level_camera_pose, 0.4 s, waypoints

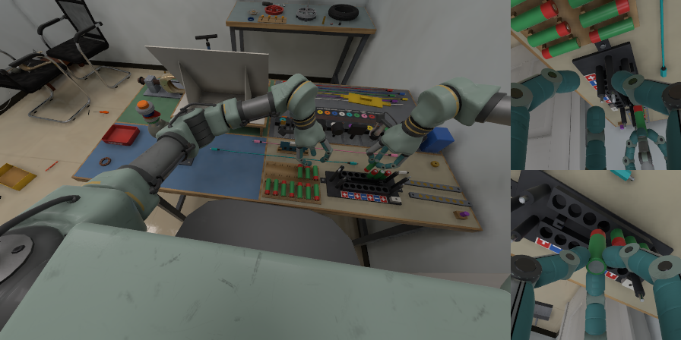R 412 481 323, -3 100 0, 99 3 -14, 12, tips 0 -14 146, 13 8 145, -12 6 146. L 203 479 335, 41 89 -18, 4 18 98, 33, tips 0 24 147, 21 -12 147, -22 -12 147. Base. Camera 616, 0 86 51, 100 0 0
R603620331497600500599503486012t500500500i500500500m500500500 L551620334541589482504518598033t500500500i500500500m500500500 B500500500

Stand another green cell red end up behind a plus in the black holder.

R605628330500600500599500486000t500515492i483489489m518489488 L547630337522597494554492584033i500501500
